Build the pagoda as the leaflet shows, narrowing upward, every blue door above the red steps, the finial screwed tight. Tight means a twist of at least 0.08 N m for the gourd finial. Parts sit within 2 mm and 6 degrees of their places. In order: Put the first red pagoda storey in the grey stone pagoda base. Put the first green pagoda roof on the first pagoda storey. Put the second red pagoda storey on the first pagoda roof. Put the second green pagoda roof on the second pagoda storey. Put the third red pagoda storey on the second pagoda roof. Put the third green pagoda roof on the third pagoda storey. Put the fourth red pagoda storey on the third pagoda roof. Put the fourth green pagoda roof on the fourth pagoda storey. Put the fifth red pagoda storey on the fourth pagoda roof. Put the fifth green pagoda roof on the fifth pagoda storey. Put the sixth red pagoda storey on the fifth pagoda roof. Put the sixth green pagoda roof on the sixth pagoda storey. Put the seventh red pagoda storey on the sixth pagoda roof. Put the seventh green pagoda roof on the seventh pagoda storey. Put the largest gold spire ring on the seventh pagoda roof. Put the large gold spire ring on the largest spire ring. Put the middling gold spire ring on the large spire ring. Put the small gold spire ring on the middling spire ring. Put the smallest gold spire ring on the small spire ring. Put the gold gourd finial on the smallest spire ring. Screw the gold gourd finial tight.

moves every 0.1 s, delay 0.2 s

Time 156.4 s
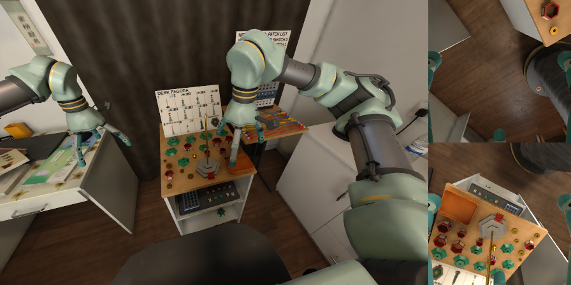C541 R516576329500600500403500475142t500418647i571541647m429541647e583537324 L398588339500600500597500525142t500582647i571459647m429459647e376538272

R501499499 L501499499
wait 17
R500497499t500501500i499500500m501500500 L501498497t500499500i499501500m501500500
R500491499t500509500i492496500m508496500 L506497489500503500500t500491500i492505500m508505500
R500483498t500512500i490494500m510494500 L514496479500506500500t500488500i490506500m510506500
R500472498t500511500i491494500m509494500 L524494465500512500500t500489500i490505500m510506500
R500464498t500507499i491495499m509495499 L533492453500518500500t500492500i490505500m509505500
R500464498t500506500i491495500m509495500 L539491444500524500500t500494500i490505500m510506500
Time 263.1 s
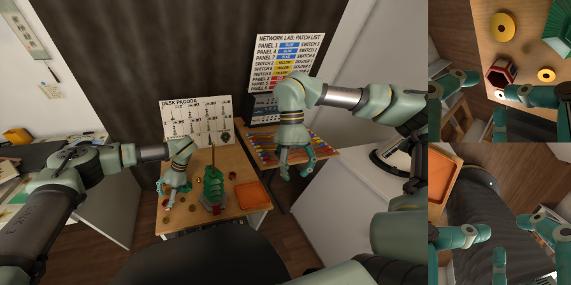C541 R556590313511587453521451415040t500480633i528516647m472516647e611539306 L451640319466589470566546560041t500514633i531482647m469483647e414570299

R497498499
hold
hold
hold
L498504498
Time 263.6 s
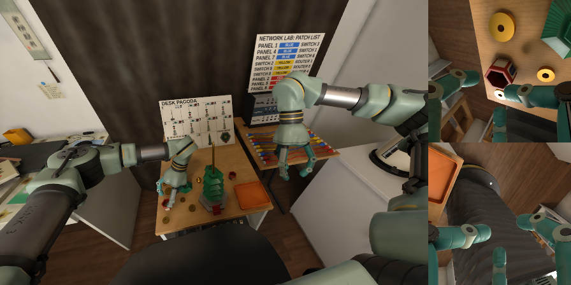C541 R555589313511587453521451415040t500480633i528516647m472516647e610539306 L451640319466589470566546560041t500514633i531482647m469483647e414570299

L497510497500500499500
L496517497
L495520497
L496519497
L497515497
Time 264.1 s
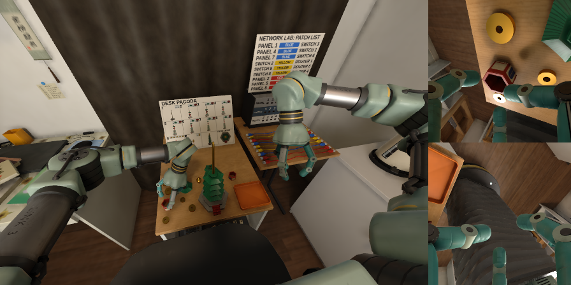C541 R555589313511587453521451415040t500480633i528516647m472516647e610539306 L451643319467589469566545560041t500514633i531482647m469483647e414572299

L498509497
hold
hold
hold
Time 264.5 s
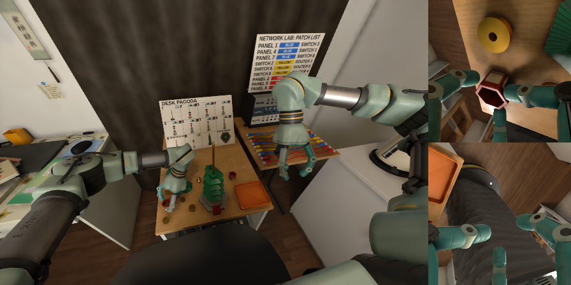C541 R555589313511587453521451415040t500480633i528516647m472516647e610539306 L450649318467589469566545560041t500514633i531482647m469483647e413576298

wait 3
Li495503500m505503500
hold
Li495503500m505503500
Li495502500m505503500
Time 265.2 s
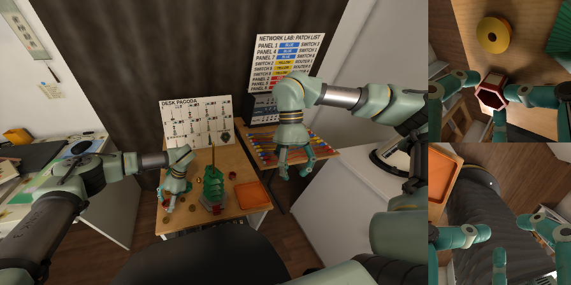C541 R555589313511587453521451415040t500480633i528516647m472516647e610539306 L450649318467589470566545560038t500514633i529484647m471484647e413576298

Lm505502500
Li495502500m506502500
Li494502500m507502499
Li493502499m508502498
Li491502498m510503497
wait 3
L500494499
L500486499
L502471500
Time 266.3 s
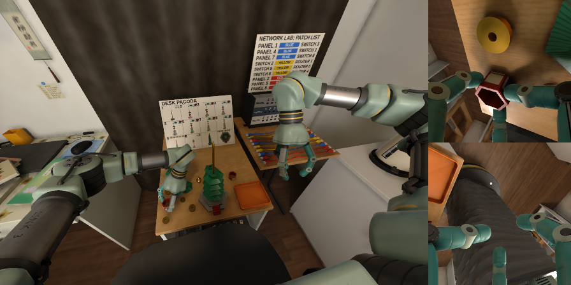C541 R555589313511587453521451415040t500480633i528516647m472516647e610539306 L450649318467589470566545560034t500514633i527485648m474485648e413576298

L504457502
L510443505500501500500e506462508
L516435507500504500500e514455510
L521433507500514500500e521451511
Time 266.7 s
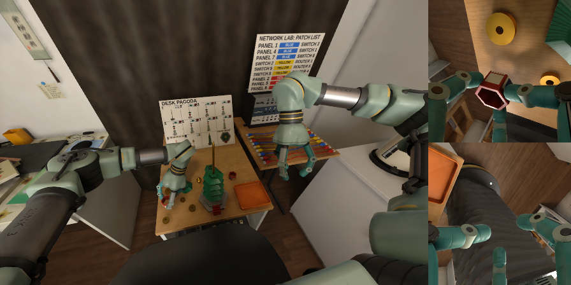C541 R555589313511587453521451415040t500480633i528516647m472516647e610539306 L451640318467589470566545560034t500514633i527485648m474485648e413568299

L523435507499524500500
L523439506499533501500
L522444505499538501500
L521447504499540501500
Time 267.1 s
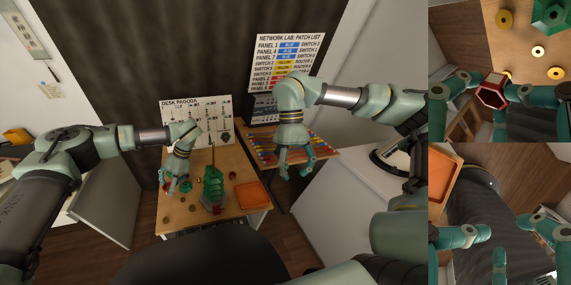C541 R556589313511587453521451415040t500480633i528516647m472516647e610539306 L457621321463589474573545551034t500514633i527485648m474485648e418555302

L520449504499541501500
L519451504499541501500e520453492
L519452504499542502500e515458490
L518453503499542501500
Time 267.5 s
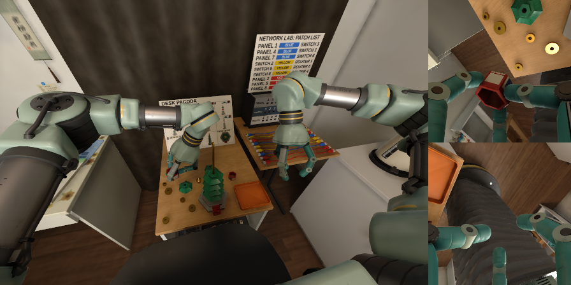C541 R555590313511587453521451415040t500480633i528516647m472516647e610539306 L464602324454589492588546513034t500514633i527485648m474485648e427536302

L519453503500543501500
L518454502500543501500
L519454502501543501500
L520453502501542501500
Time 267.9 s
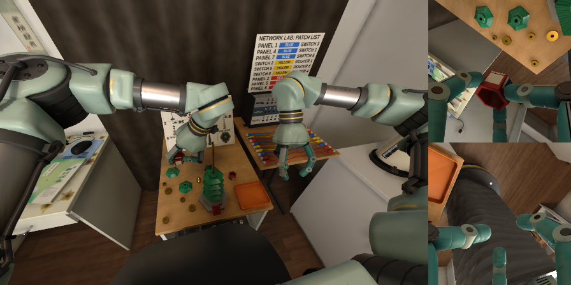C541 R555589313511587453521451415040t500480633i528516647m472516647e610539306 L471584326456588518580548464034t500514633i527485648m474485648e431518296

L522453501501542501500
L527454499500541501500e496478486
L532457496501539501500
L539470489501535501500
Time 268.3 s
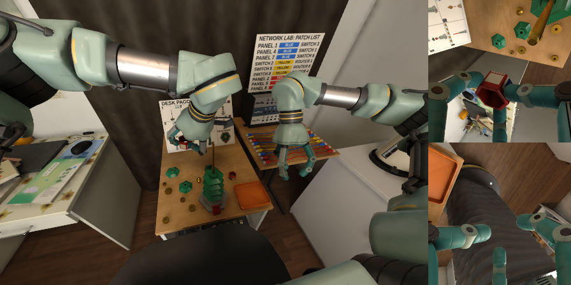C541 R555589313511587453521451415040t500480633i528516647m472516647e610539306 L478571328466587536557549434034t500514633i527485648m474485648e430509291

L541485484501530501500
L535502483500520500500
L524511487
L511511493500503499500
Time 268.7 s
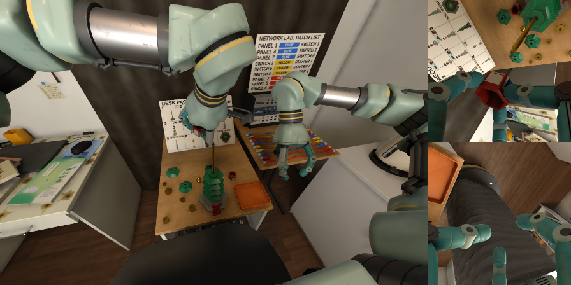C541 R555589313511587453521451415040t500480633i528516647m472516647e610539306 L493560325485586548520550416034t500514633i527485648m474485648e433504289

hold
hold
hold
L499498498500500500500
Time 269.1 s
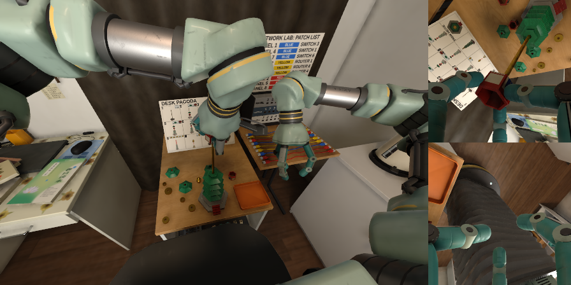C541 R555589313511587453521451415040t500480633i528516647m472516647e610539306 L497563323488586549515550415034t500514633i527485648m474485648e434505290

L500500498
L500508498499500499500
L499520497498499498500
L499537497497499497500e496530517
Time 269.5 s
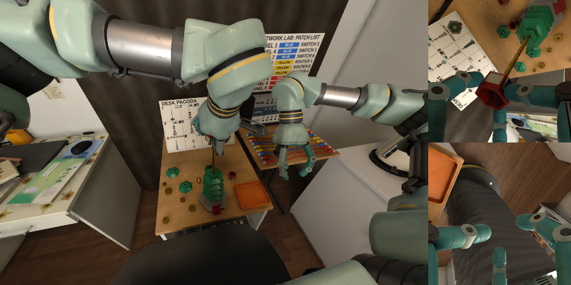C541 R555589313511587453521451415040t500480633i528516647m472516647e610539306 L497564323488587549515550415034t500514633i527485648m474485648e434506290

L498551498498499497500e497539521
L499563498e500546523
L499568498e503546521
L500565497e506544518
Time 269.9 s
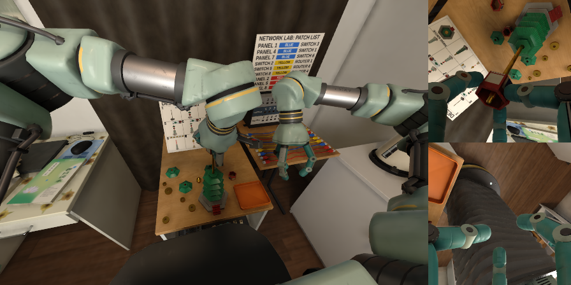C541 R555589313511587453521451415040t500480633i528516647m472516647e610539306 L497579323490588546518547414034t500514633i527485648m474485648e433517296

L500557498e504540515
L500540498
L499525498
L499513498
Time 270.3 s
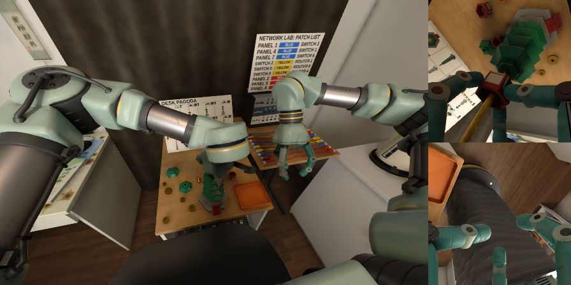C541 R555589313511587453521451415040t500480633i528516647m472516647e610539306 L497598322491588546518547414034t500514633i527485648m474485648e435527301

L499509498
L499507499
L499506499
hold
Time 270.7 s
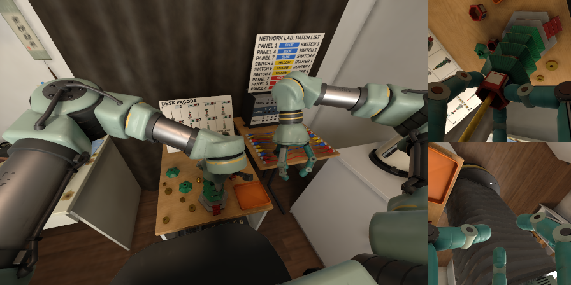C541 R555589313511587453521451415040t500480633i528516647m472516647e610539306 L497604322491588546518547414034t500514633i527485648m474485648e436533302

hold
hold
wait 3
L498500499
hold
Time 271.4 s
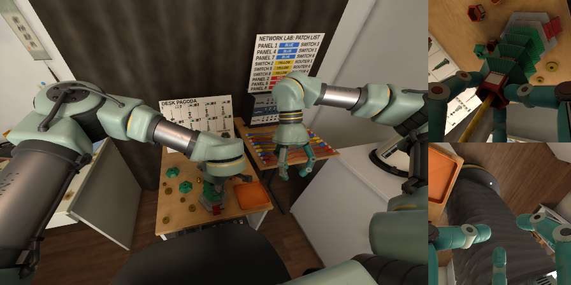C541 R555589313511587453521451415040t500480633i528516647m472516647e610539306 L497605322491588546518547414034t500514633i527485648m474485648e436534302

hold
L499499498i506497500m494497500
hold
Lm494497500
Li504498499m496497500
Li501499499m498499499
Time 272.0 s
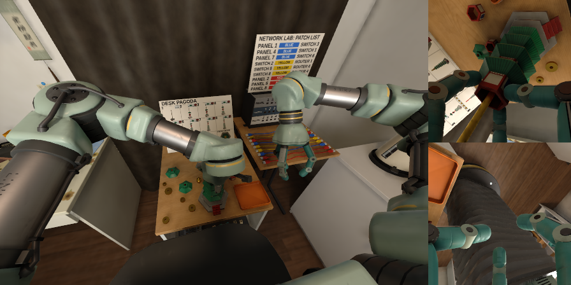C541 R555589313511587453521451415040t500480633i528516647m472516647e610539306 L497606322491588546518547414039t500514633i530483648m471483648e435534303

Lm500500499
hold
hold
L499499499
Li500500499
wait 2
L500488495
L501478489
L503469472
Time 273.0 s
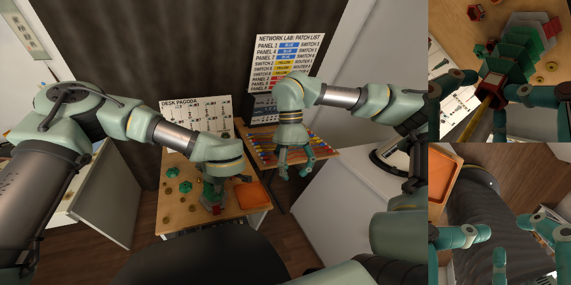C541 R555589313511587453521451415040t500480633i528516647m472516647e610539306 L497606322491588546518547414043t500514633i533481646m468482647e436534303

L501469455500499500500
L485471447500493500500e502478492
L465475451500485500500e488482492
L447482466501475500500e475487492
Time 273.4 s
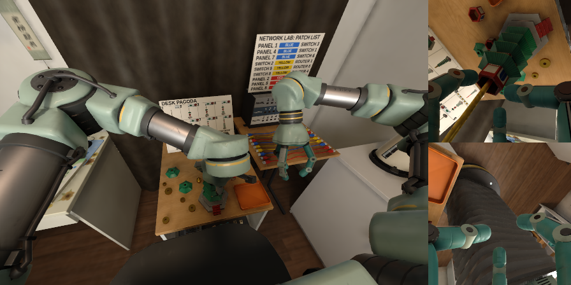C541 R555589313511587453521451415040t500480633i528516647m472516647e610539306 L498597312491588546518547414043t500514633i533481646m468482647e438525300

L438489482501468501500m499499500e468492493
L437499499502464502500e467499494
L439507512502462502500e465507496
L445514523502461503500e468513498
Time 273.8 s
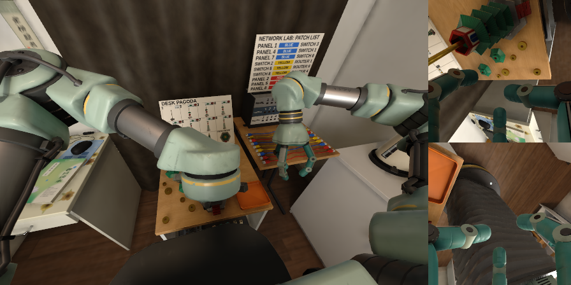C541 R555589313511587453521451415040t500480633i528516647m472516647e610539307 L481591302478588543542548423044t500514633i533481646m468481647e428521298

L449518531501460503500
L455523539501461503500
L461528545502463502500
L468533551502468502500
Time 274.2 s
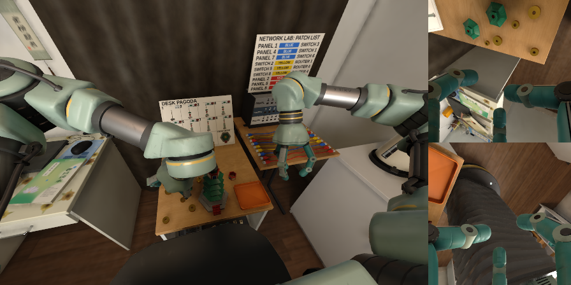C541 R555589313511587453521451415040t500480633i528516647m472516647e610539306 L462596310458586529570551450044t500514633i533481646m467481647e418526297

L473536556501474502500
L480539561501484502500e510538512
L485541563
L490544563
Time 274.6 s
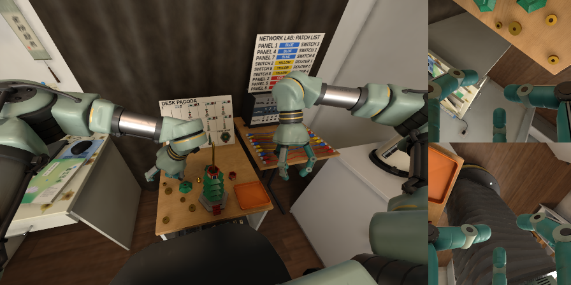C541 R555589313511587453521451415040t500480633i528516647m472516647e610539306 L450607327448585512582553479044t500514633i533481646m467481647e418536300

L492546562
L494549556
L496550547
L497546531
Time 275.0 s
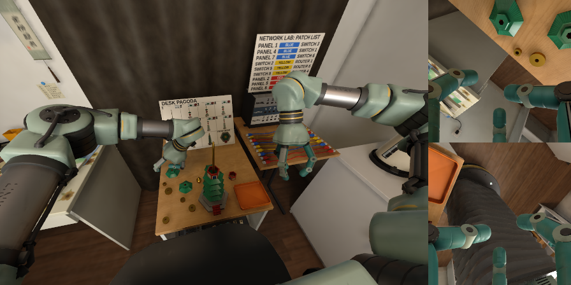C541 R555589313511587453521451415040t500480633i528516647m472516647e610539306 L447620346447584510583554483044t500514633i533481646m467481647e423546302

L499538516
L500524505
hold
hold
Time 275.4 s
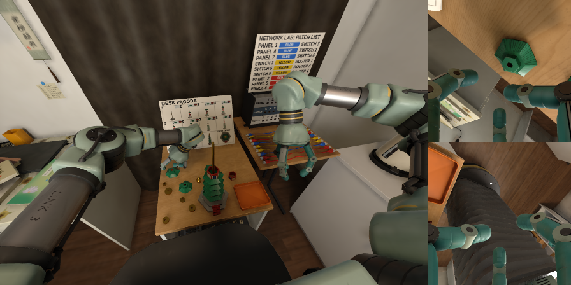C541 R555589312511587453521451415040t500480633i528516647m472516647e610539306 L445636358447584510582554483044t500514633i533481646m467481647e431560304

hold
hold
hold
hold
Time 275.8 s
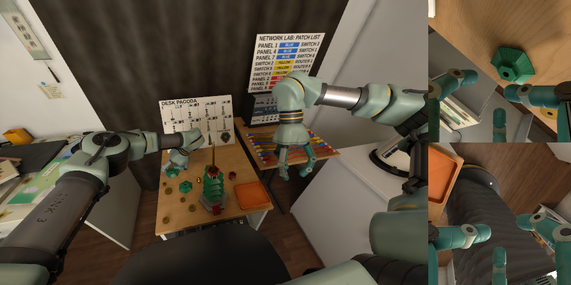C541 R555589313511587453521451415040t500480633i528516647m472516647e610539306 L445640359447584511582554482044t500514633i533481646m467481647e432563304

L500498499
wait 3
L500504499500500499500
L499510499
L498518499
L496521500
L496520500
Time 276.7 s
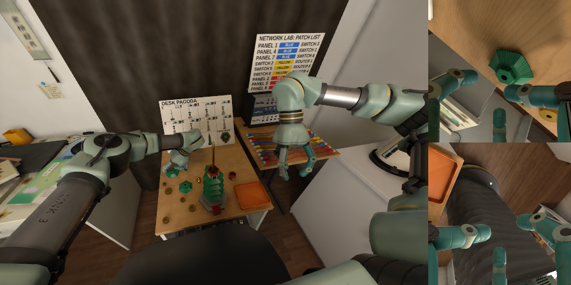C541 R555589313511587453521451415040t500480633i528516647m472516647e610539306 L446642359448585511583553482044t500514633i533481646m467481647e432565304

L497516500
L498509498
hold
hold
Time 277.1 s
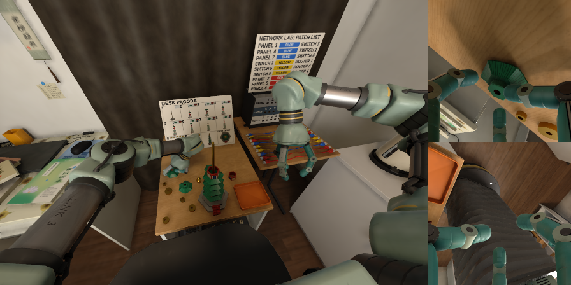C541 R555589313511587453521451415040t500480633i528516647m472516647e610539306 L445648360448585511583553482044t500514633i533481646m467481647e433569304

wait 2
Li495503502m506503502
Lm505503502
Li494503502m505503502
Li494504501m507504500
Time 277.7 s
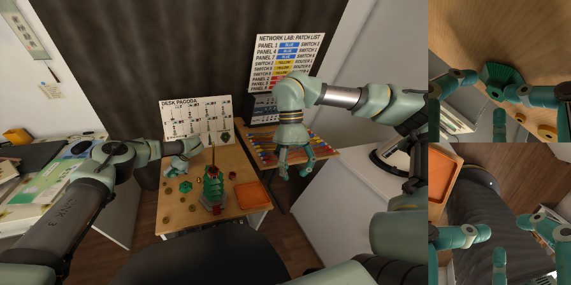C541 R555589313511587453521451415040t500480633i528516647m472516647e610539306 L445649359448585511583553482041t500514633i531482648m469482648e433570304

Li493504500m508505500
Li492505499m508505499
Li491505499m509505499
Li491505498m509505498
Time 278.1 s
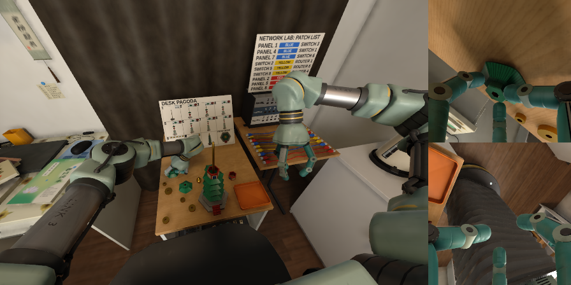C541 R555589313511587453521451415040t500480633i528516647m472516647e610539306 L445649359448585511583553482029t500514633i523487649m477487649e433570304

Li491505498m509505498
Li490505497m510506497
L500500499
hold
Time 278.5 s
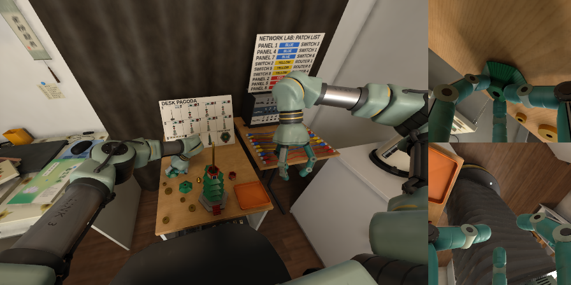C541 R555589313511587453521451415040t500480633i528516647m472516647e610539306 L444649360448585511583553482022t500514633i519490649m482490649e433570304

hold
L500500498m510504496
L500498498
L500497498
L500495498
L500492498
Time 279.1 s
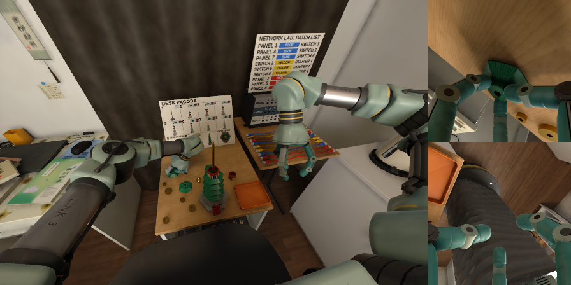C541 R555589313511587453521451415040t500480633i528516647m472516647e610539306 L444649360448585511583553482021t500514633i518491649m482491649e433570304

L500487498e498497500
L502473497
L505458495
L513441491500501500500
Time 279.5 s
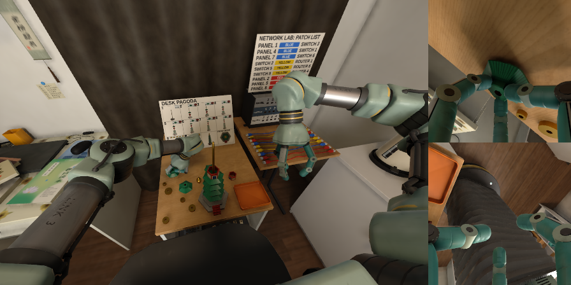C541 R555589313511587453521451415040t500480633i528516647m472516647e610539306 L445646359448585511583553482020t500515633i518491649m482492649e432567304

L520432485500504500500
L525428480500510500500
L527428478500516500500e496446496
L528430477500522500500e493447492
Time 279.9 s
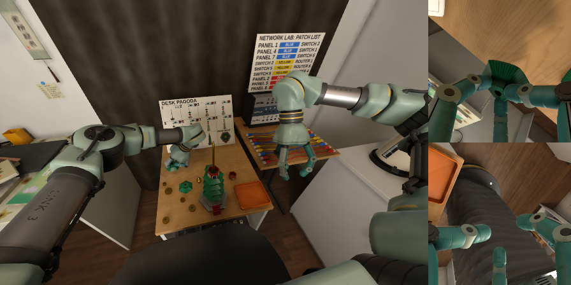C541 R555589312511587453521451415040t500480633i528516647m472516647e610539306 L450627357448585513582553480020t500515633i518491649m482492649e430551304

L529431477500525500500e495450490
L529433476500528501500e494450487
L529435475499530501500
L529436475499531501500
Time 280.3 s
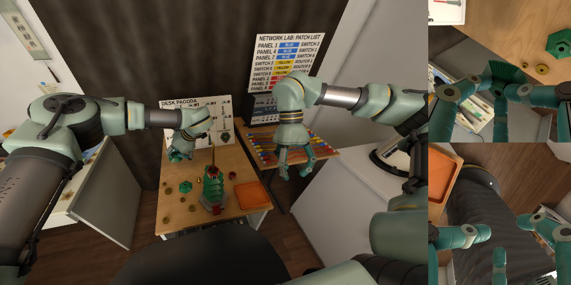C541 R555589313511587453521451415040t500480633i528516647m472516647e610539306 L460604350453585526574553460020t500515633i518491649m482492649e427532301

L530436475500532501500
L531437475500531500500
L533438474500531500500e497464481
L536440472500529500500e501468483
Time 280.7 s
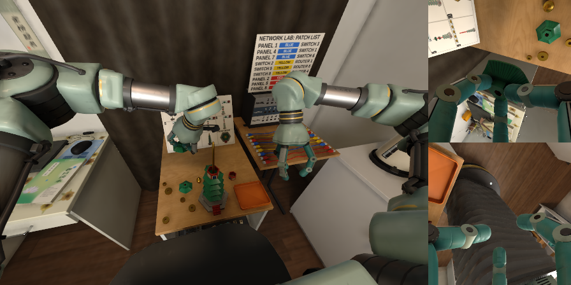C541 R555589313511587453521451415040t500480633i528516647m472516647e610539306 L469585343463584539557554438020t500515633i518491649m482492649e426520296

L540445470500528500500
L545460467500524500500
L547478466500520500500
L539497471500513500500
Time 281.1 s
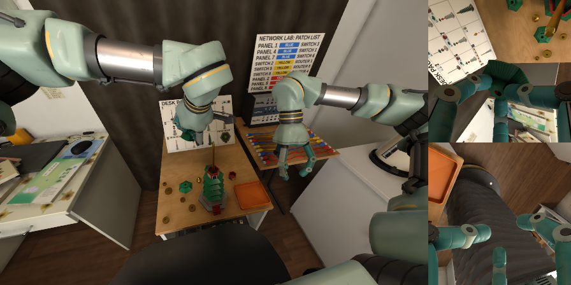C541 R555589313511587453521451415040t500480633i528516647m472516647e610539306 L481565335479584550532555423020t500515633i518491649m482492649e426508290

L527508480
L513510489500502500500
hold
L499501498
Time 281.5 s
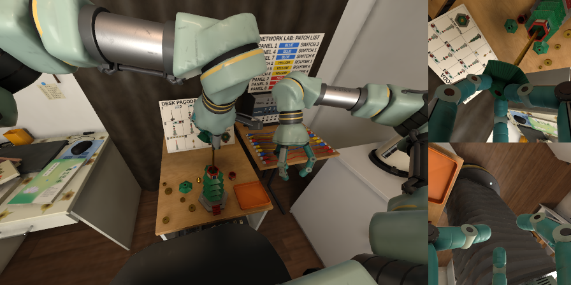C541 R555590313511587453521451415040t500480633i528516647m472516647e610539306 L496562325488584553517555418020t500515633i518491649m482492649e434504289

hold
hold
L499500498501501499500
L499502498501502498500
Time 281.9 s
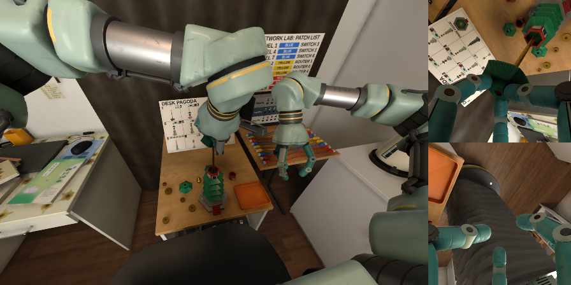C541 R555590313511587453521451415040t500480633i528516647m472516647e610539306 L497563324488584553517555418020t500515633i518491649m482492649e434505289

L499505498501503498500
L498508499501502499500
L499512499
L499516498
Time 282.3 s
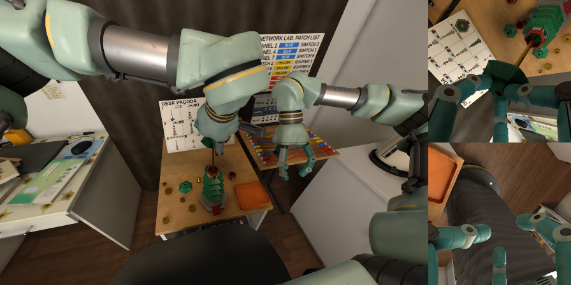C541 R555590313511587453521451415040t500480633i528516647m472516647e610539306 L497564324491583554516555418020t500515633i518491649m482492649e433506290

L500524498
L499534498e502525514
L499547499e504533518
L499556499e504540520
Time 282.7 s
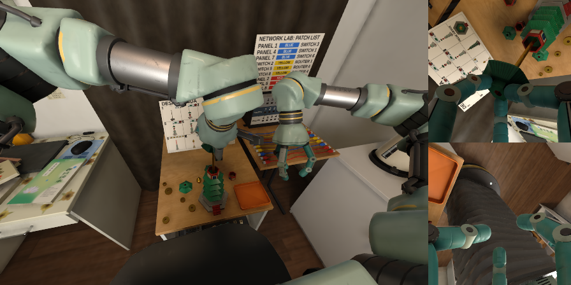C541 R555590313511587453521451415040t500480633i528516647m472516647e610539306 L497569324491583555515556418020t500515633i518491649m482492649e433508292

L499558498
L499552498
L499538498
L499524498
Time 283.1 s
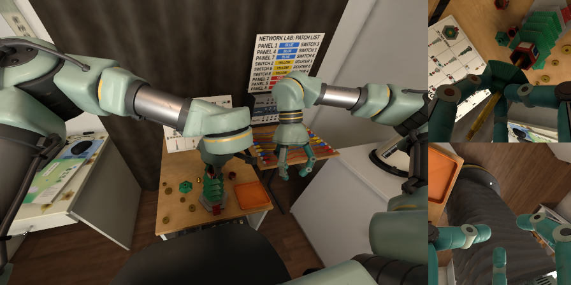C541 R555589313511587453521451415040t500480633i528516647m472516647e610539306 L497589324491583555515555418020t500515633i518491649m482492649e435523299

L500513498
L500508498
hold
L499502499
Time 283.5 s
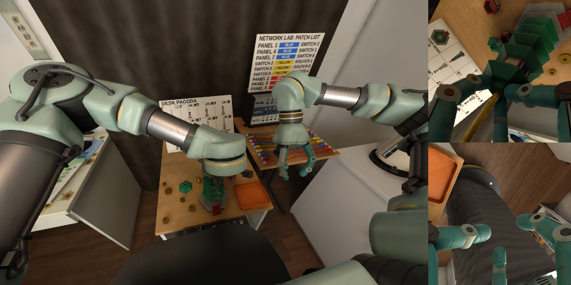C541 R555589313511587453521451415040t500480633i528516647m472516647e610539306 L497598324491583555515556418020t500515633i518491649m482492649e436527301

hold
L499499499
hold
Li504497500m496497500
Li507496500m493496500
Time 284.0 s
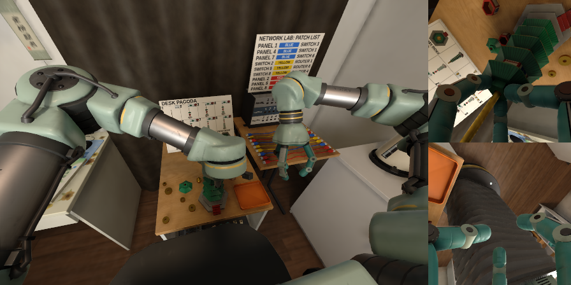C541 R555589313511587453521451415040t500480633i528516647m472516647e610539306 L497599324491583555515556418020t500515633i518491649m482491649e437527301

Li507496500m493496500
Li504498500m496498500
Li499501500m501501500
Li497502500m503502500
